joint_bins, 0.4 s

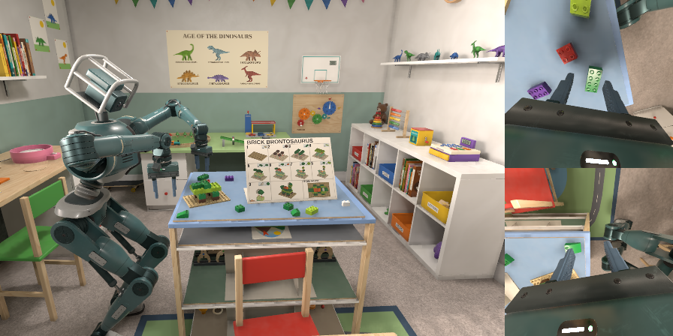R joints 134 64 -124 132 -73 84 -41, 326 -250 131, 0 -2 -100, -98 -22 0, 54. L joints 121 49 -125 114 -74 73 111, 414 220 85, -1 -1 -100, -82 58 1, 54. Torso joints 258. Base. Camera 606 -1339 584, 5 95 -31, 100 -5 0

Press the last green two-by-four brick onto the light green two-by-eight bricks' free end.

128 128 128 128 128 128 128 126 124 142 126 129 119 129 128 127 128 128 128 128
